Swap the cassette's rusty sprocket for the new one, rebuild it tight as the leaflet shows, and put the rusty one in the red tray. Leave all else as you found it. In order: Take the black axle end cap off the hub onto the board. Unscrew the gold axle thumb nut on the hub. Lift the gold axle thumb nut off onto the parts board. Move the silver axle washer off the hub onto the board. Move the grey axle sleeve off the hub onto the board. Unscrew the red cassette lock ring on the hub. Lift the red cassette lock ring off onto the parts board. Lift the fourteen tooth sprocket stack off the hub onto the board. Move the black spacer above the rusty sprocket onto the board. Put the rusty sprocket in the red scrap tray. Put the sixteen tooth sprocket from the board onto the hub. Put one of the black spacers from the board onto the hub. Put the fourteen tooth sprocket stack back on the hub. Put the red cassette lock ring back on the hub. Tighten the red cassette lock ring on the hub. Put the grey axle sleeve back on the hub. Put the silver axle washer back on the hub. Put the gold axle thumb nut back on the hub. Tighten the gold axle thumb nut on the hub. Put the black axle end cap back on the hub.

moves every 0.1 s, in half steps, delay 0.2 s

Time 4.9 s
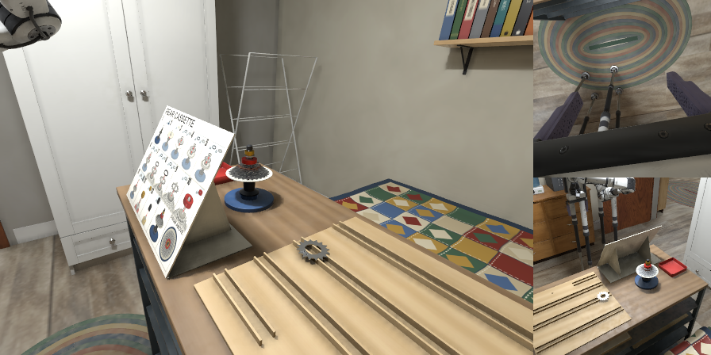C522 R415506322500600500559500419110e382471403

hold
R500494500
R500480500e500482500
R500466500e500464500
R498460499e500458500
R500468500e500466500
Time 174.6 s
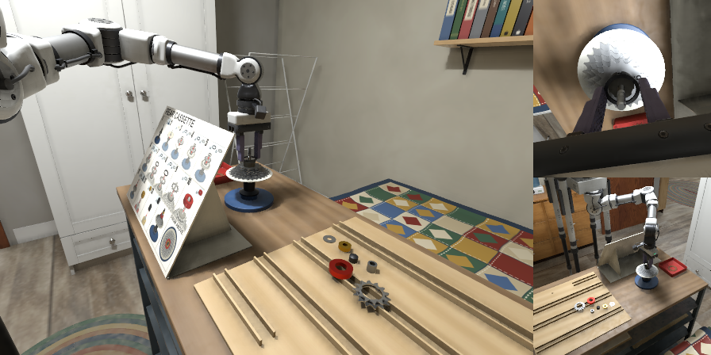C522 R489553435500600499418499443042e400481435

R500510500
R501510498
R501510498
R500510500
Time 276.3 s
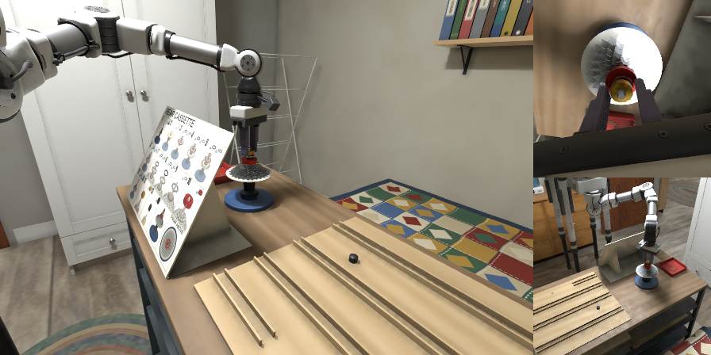C522 R489549435501600499450499413033e400476434

hold
hold
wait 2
R498500499499522502500
R498500499500548500500
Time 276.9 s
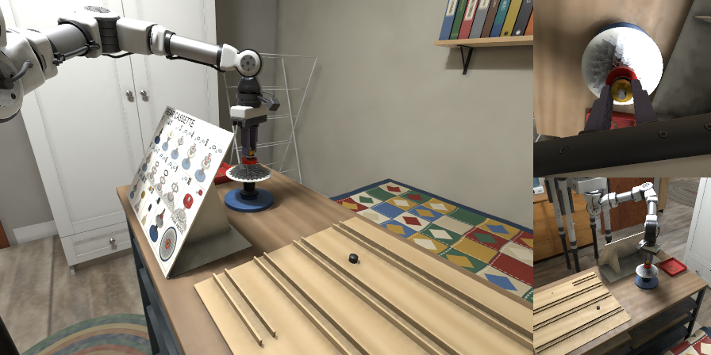C522 R490549435501600499450500413025e400476434

R498500499500574500500
R498500499500594500500
R500500500500604500500
R500500500500606500500e497526505
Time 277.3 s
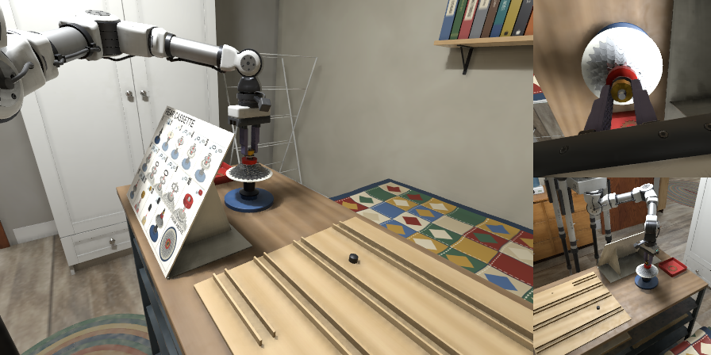C522 R489549435500600499420500440025e400477434

R500500500500606500500
R498500499501604498500
R498500499501604498500
R500500500500604500500
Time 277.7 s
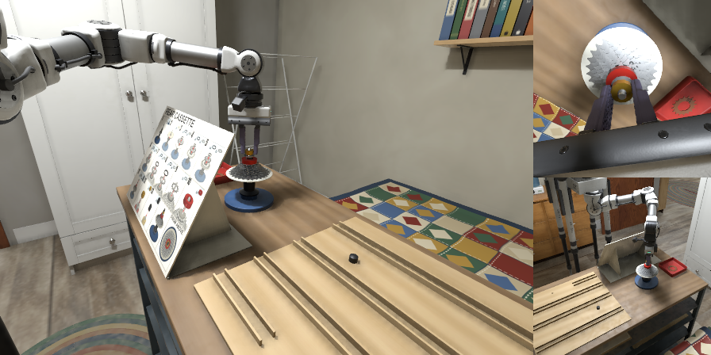C522 R489549435500600499401500515025e400482435

R500500500498606499500
R500500500498606499500
R500500500498604499500
R500500500499604497500
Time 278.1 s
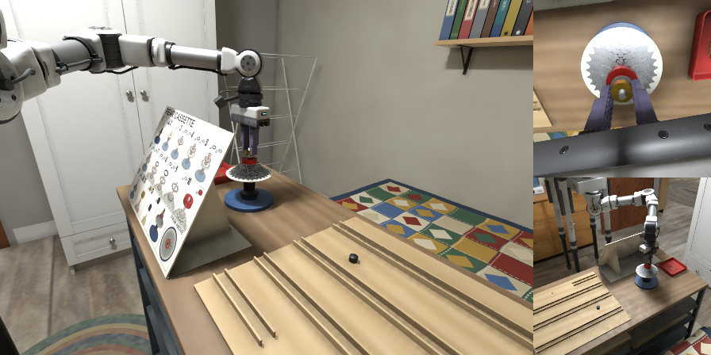C522 R489549435500600500441500581025e400485436

R500500500499606497500e498522504
R500500500498606499500
R500500500500604500500
R500500500500604500500
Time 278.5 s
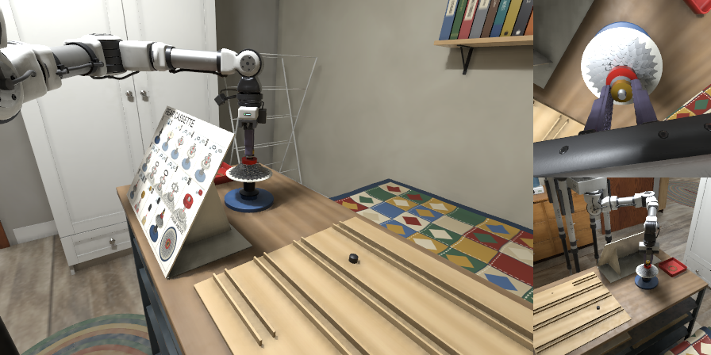C522 R489549435500600499515500599025e399489437

R500500500498606499500
R500500500498606499500
R500500500500604500500
R500500500501604498500
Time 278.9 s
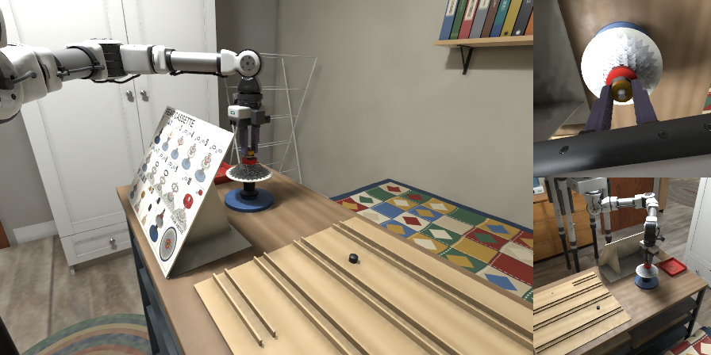C522 R489549435500600499580500559025e399491437

R500500500501606498500e499520502
R500500500501606498500
R500500500501604498500
R500500500501604498500
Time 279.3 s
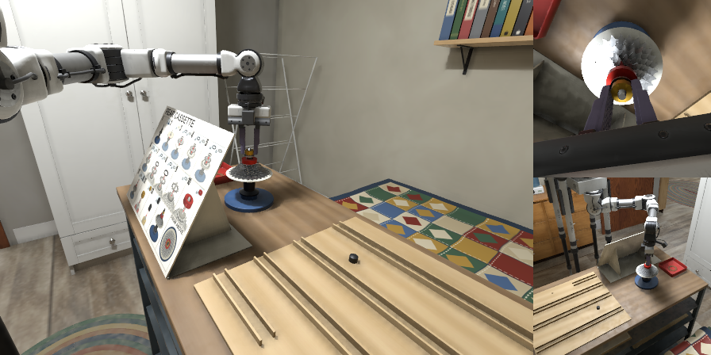C522 R489549435500600499599500485025e399494437

R500500500499606497500
R500500500498602499500
R500500500498584499500
R500500500498560499500
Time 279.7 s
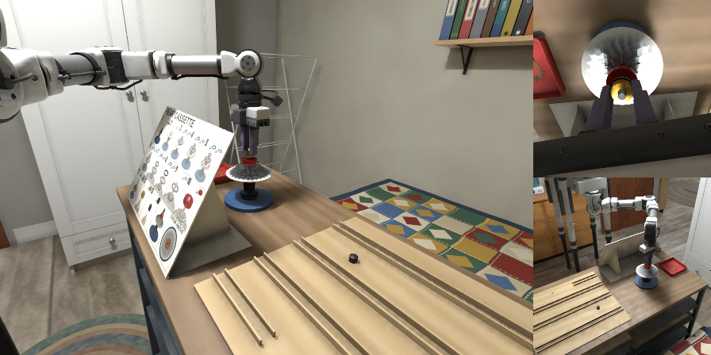C522 R489549435500600499560499420025e399496437

R500500500498532499500
hold
hold
R500500500498500499514
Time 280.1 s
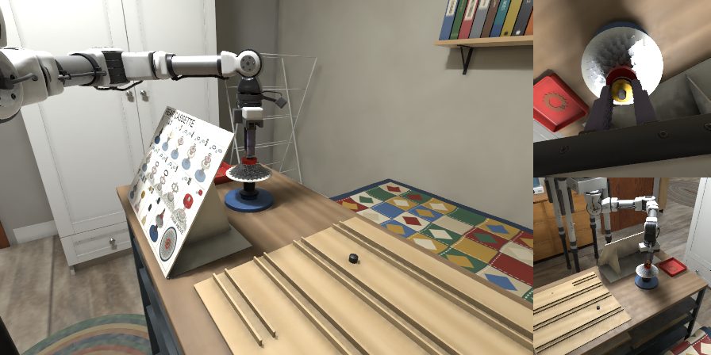C522 R489549435500600499526499404025e399496437

R500500500498500499508
hold
hold
R500500500500496500500
R500500500500478500500
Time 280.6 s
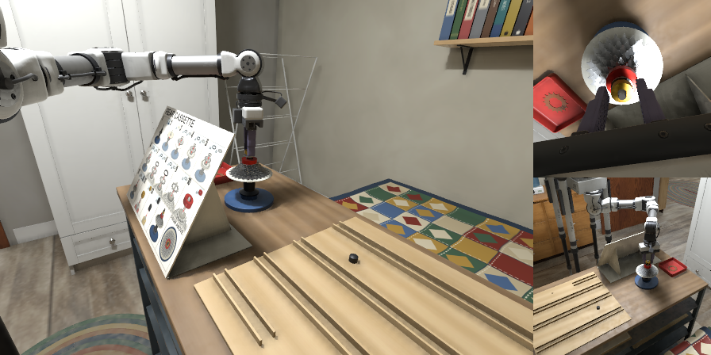C522 R489549435500600499526499404038e399496437

R501500498500456500500
R500500500500428500500
R500500500500406500500
R500500500500398500500
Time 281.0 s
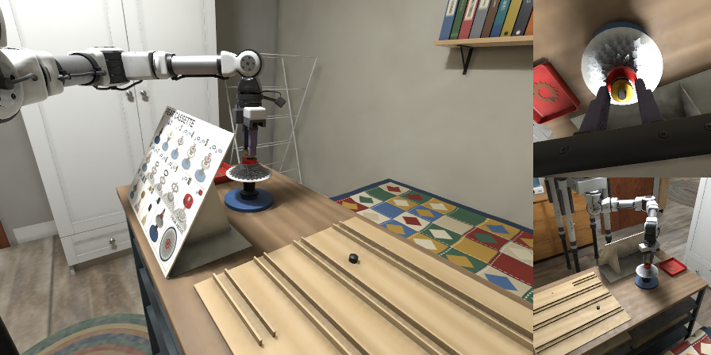C522 R489549435500600499548499412033e399496437

R500500500500396500500
R500500500500394500500e500502500
R500498500500394500500
R500500500498396499500
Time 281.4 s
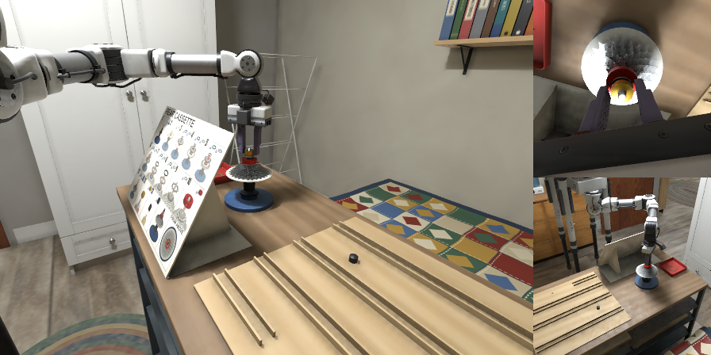C522 R489549435500600499595499470033e399494437

R500500500500396500500
R500500500499394502500
R501498498500394500500
R500500500500396500500
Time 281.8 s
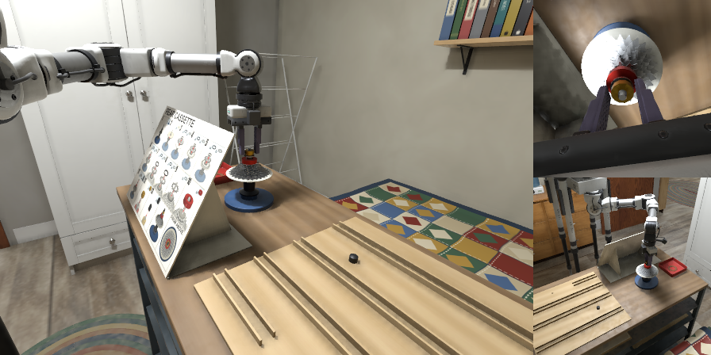C522 R489549435501600499589500546033e399493437

R498500499500396500500
R500500500500396500500
R500500500500396500500
R500500500500394500500
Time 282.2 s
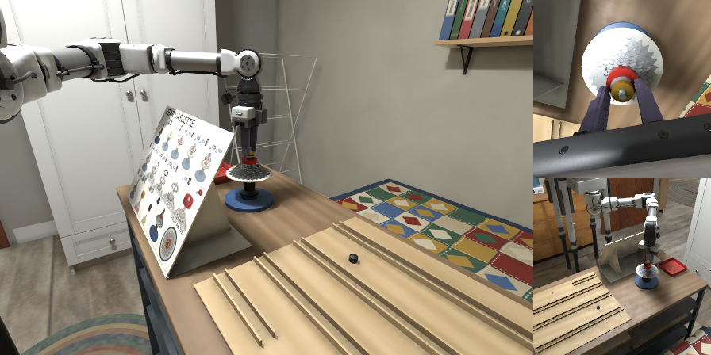C522 R489549435501600499530500595033e399491437

R500500500500394500500
R500500500500396500500
R500500500498396499500
R500500500500394500500
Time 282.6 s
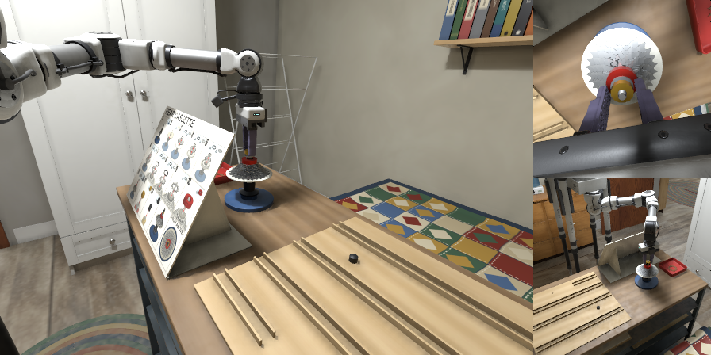C522 R489549435500600500454500589033e399488437

R499500502499394502500
R500498500499396502500
R500498500500396500500
R500500500500396500500
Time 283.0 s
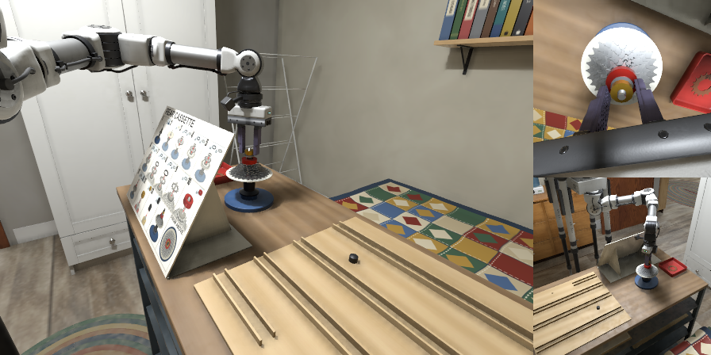C522 R489549435500600499405500530033e399485436

R498502499500394500500
R500500500499394502500
R500498500499398502500
R500500500500418500500
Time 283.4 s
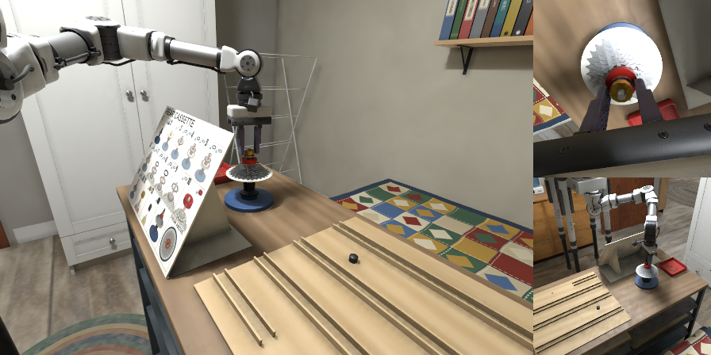C522 R489549435500600499411500453033e400480435

R500500500500440500500
R500500500500468500500
R500500500500490500500
hold
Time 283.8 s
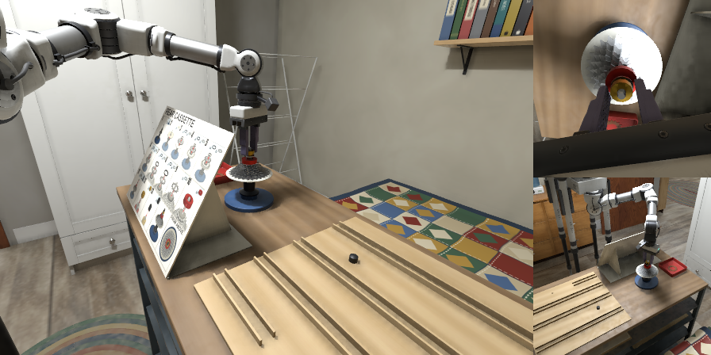C522 R489549435500600499449499414033e400477434

R500500500500500500467
hold
hold
hold
hold
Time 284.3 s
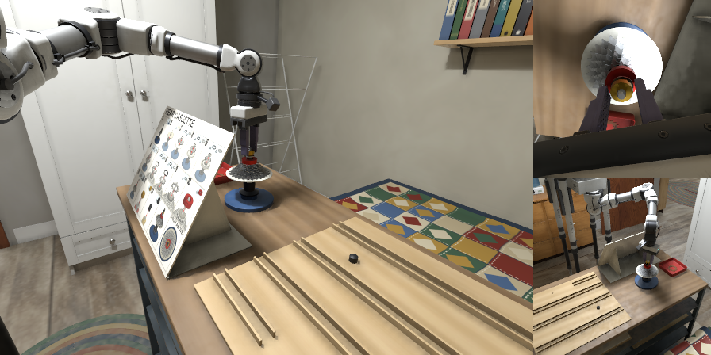C522 R489549435500600499451499413027e400476434

hold
R498500499500522500500
R498500499500548500500
R498500499500574500500
R500500500500594500500
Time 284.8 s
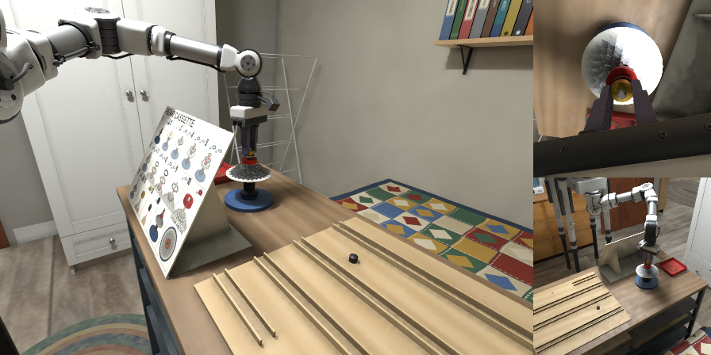C522 R489549435500600499445499416025e400477434

R500500500500604500500
R500500500500606500500e495526506
R498500499501606498500
R498500499501606498500
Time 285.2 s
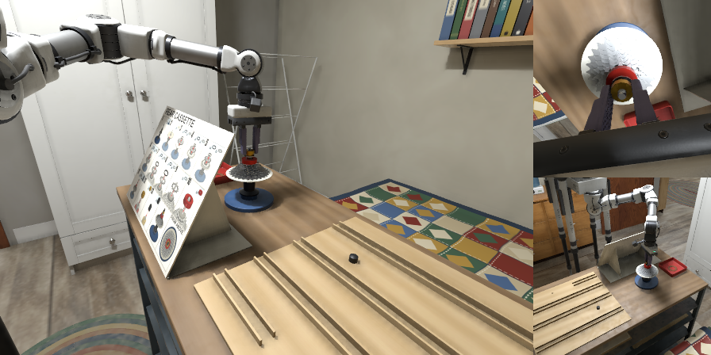C522 R489549435500600499406500466025e400480435

R500500500500604500500
R500500500500604500500
R500500500498604499500
R498500499498606499500
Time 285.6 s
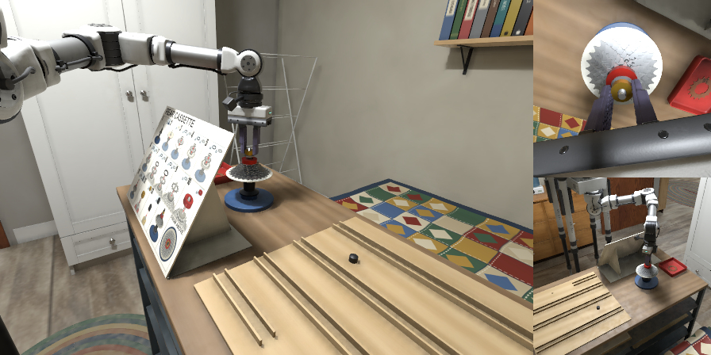C522 R489549435500600500410500543025e400484436

R498500499499606497500
R498500499499604497500e498524504
R500500500498604499500
R500500500500606500500
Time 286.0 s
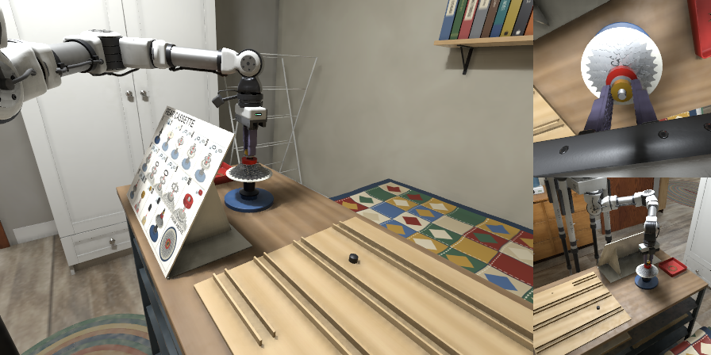C522 R490549435500600500467500594025e399487436

R500500500500606500500
R500500500500604500500
R500500500500604500500
R500500500498606499500
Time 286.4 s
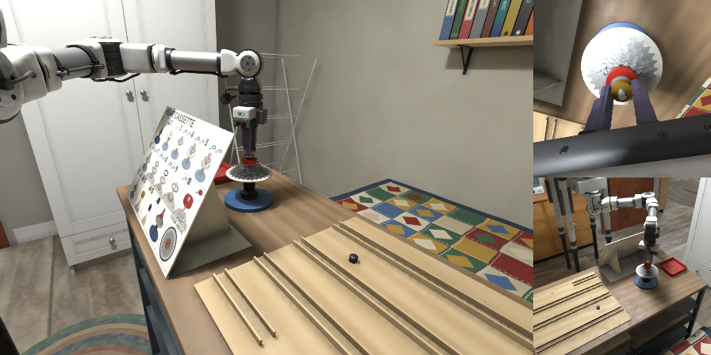C522 R489549435500600499543500590025e399491437

R500500500498606499500
R500500500500604500500
R500500500501604498500
R500500500501606498500e497514501
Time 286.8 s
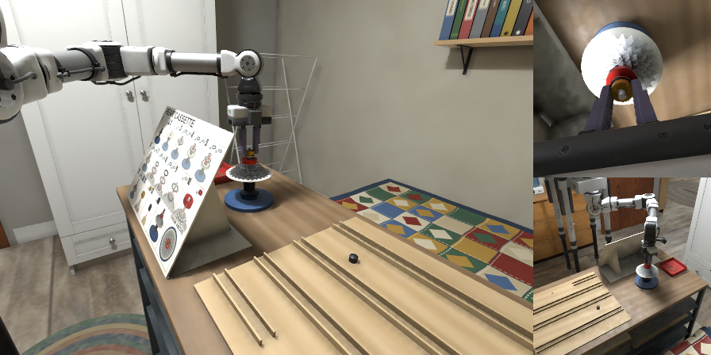C522 R489549435500600499594500533025e399493437

R500500500501606498500
R500500500499604497500
R500500500499604497500
R500500500499602497500
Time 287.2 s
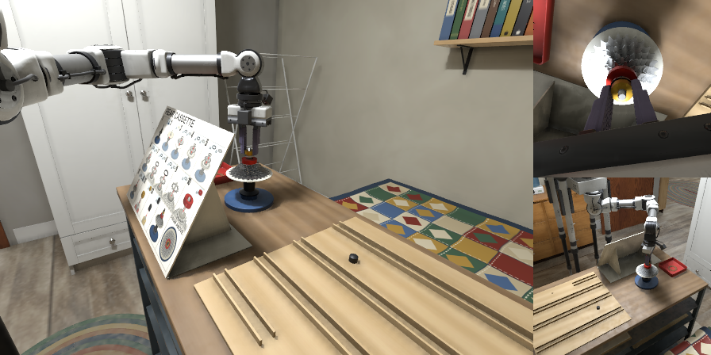C522 R489549435500600499590500457025e399495437

R500500500500584500500
R500500500500560500500
R500500500498532499500
hold
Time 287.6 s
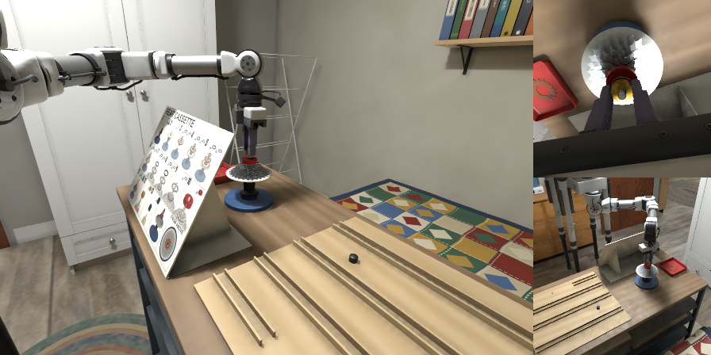C522 R489549435500600499540499408025e399496437

R500500500500502500500
hold
R500500500498500499515
R500500500498500499508
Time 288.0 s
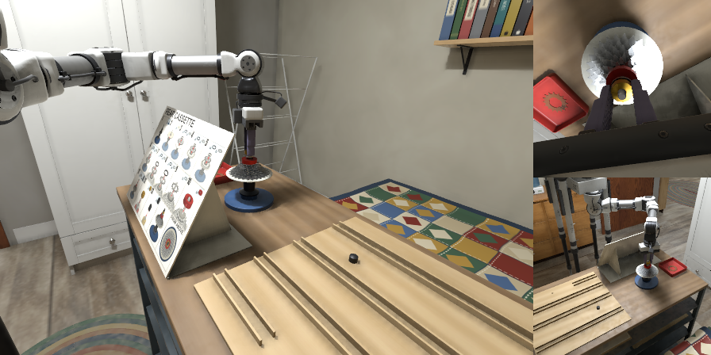C522 R489549435500600499526499404025e399496437

hold
hold
hold
hold
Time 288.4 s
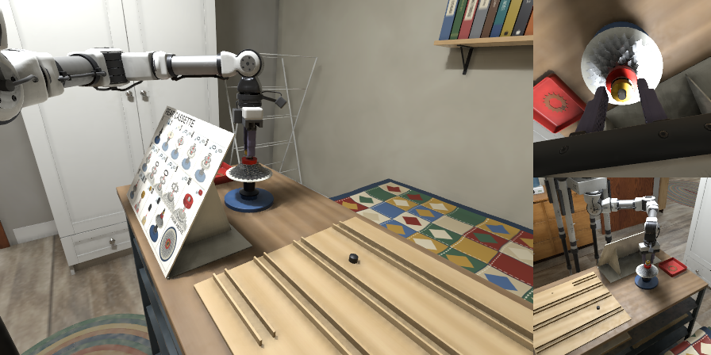C522 R489549435500600499526499403040e399496437

R500500500500496500500
R500500500500478500500
R500500500500456500500
R500500500500428500500e500500500
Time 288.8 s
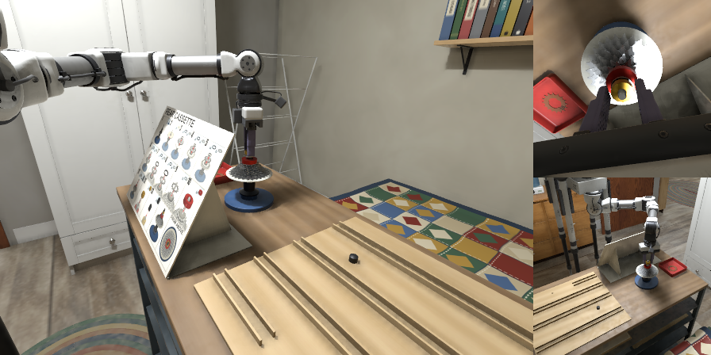C522 R489549435500600498527498404033e399496437

R500500500500406500500
R500500500500396500500
R500500500499394502500
R500500500499396502500
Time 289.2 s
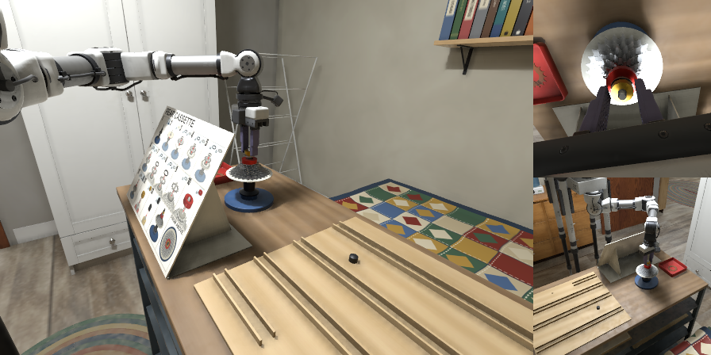C522 R489549435501600499570498429033e399496437

R500500500500396500500
R500498500500396500500
R500498500500394500500
R501500498499394502500
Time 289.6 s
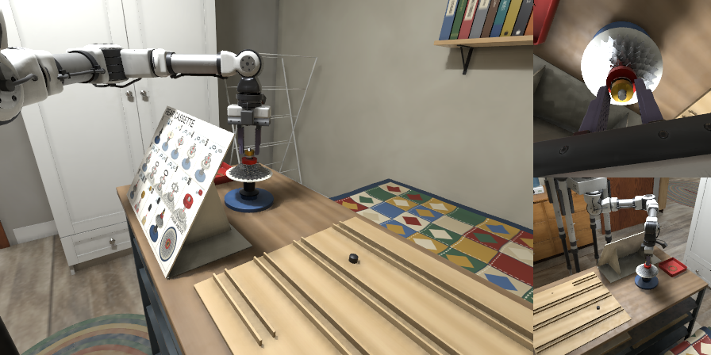C522 R489549435501600499600499499033e399494437

R500502500499396502500e500498500
R500500500500396500500
R500500500500394500500
R500500500500394500500
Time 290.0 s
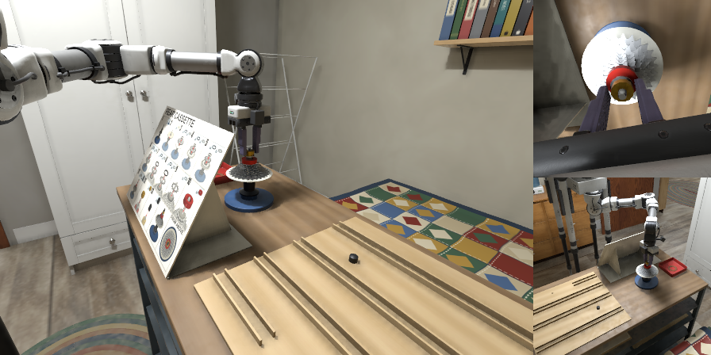C522 R489549435500600499571501570033e399492437

R500500500500396500500
R500500500500396500500
R500500500500396500500
R500500500500396500500
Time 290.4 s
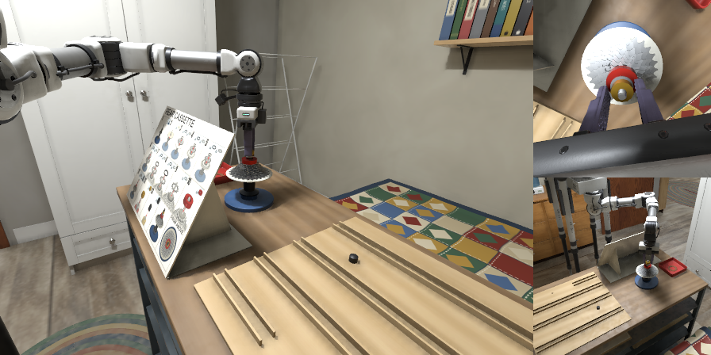C522 R489549435501600499501501600033e399490437

R500500500499398502500
R500500500499416502500
R500500500500440500500
R500500500500468500500
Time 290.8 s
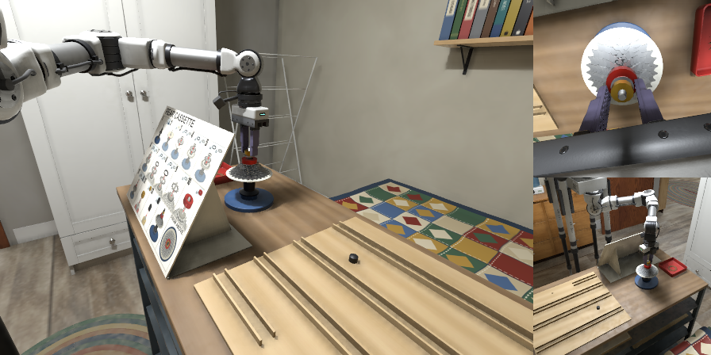C522 R489549435500600499431501572033e399487436

hold
R500500500
R500500500500500500467
hold
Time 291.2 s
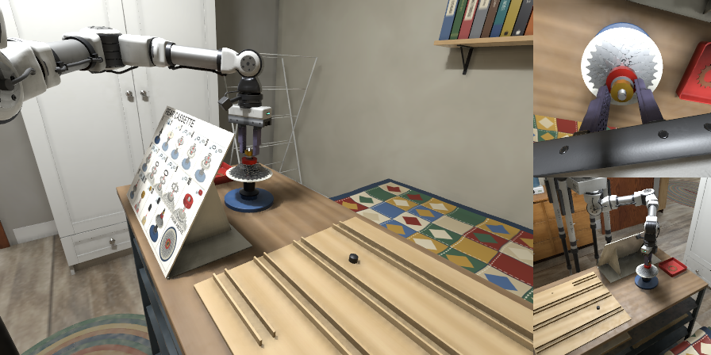C522 R489549435500600499413501550033e400485436

hold
hold
hold
hold
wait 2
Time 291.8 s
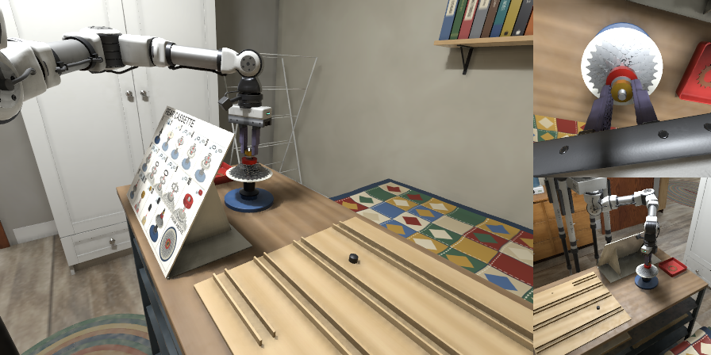C522 R489549435500600499413500550025e400485436

R500500500500522500500
R500500500501548498500
R500500500501576498500
R500500500501598498500
R500500500501606498500
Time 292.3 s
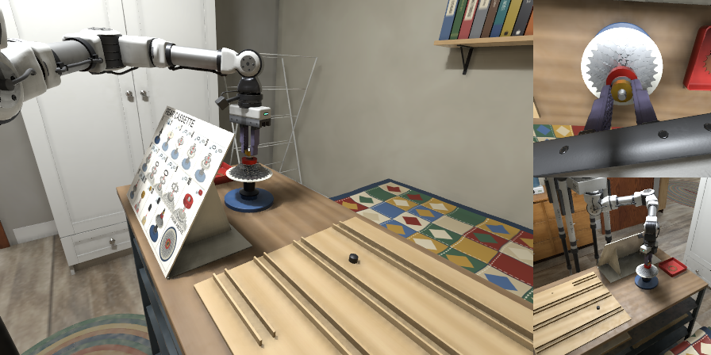C522 R489549435500600499428501569025e399486436

R500500500500608500500e498522504
R500500500500608500500
R500500500501608498500
R500500500499608497500
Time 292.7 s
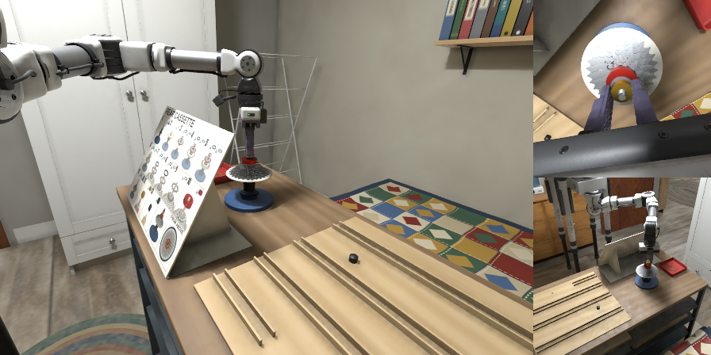C522 R489549435500600499498501600025e399489437

R500500500500608500500
R500500500500608500500
R500500500500608500500
R500500500500608500500
